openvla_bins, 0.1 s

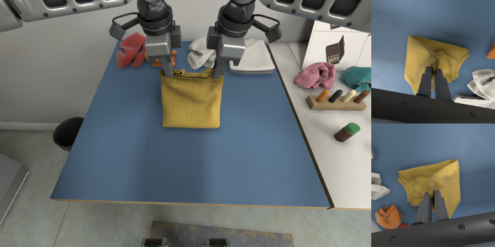R 83 -137 480, -11 49 86, -1 87 -49, 8. L -45 -141 484, 11 50 86, 2 -87 50, 8. Base. Head 0 55. Camera 544, 0 -57 -82

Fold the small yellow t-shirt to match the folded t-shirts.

128 122 138 132 128 129 19 129 121 138 132 128 128 19 128 128 128 128 128
